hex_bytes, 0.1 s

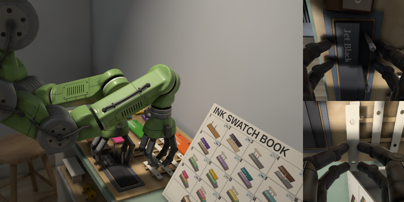R 48 557 892, 0 100 0, 88 0 48, 10, tips 18 -13 145, 18 13 145, -18 13 145, -18 -13 145. L -92 600 961, 0 100 0, 88 0 47, 68, tips 18 42 147, 18 -42 146, -18 -42 146, -18 42 147. Base. Camera 1368, 2 38 93, 100 -5 0

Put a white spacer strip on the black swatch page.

800800800800800800FFF8008008008008008008008008008008008007FE7FF7E1800800800738800800800800800800800800800800800800800800800
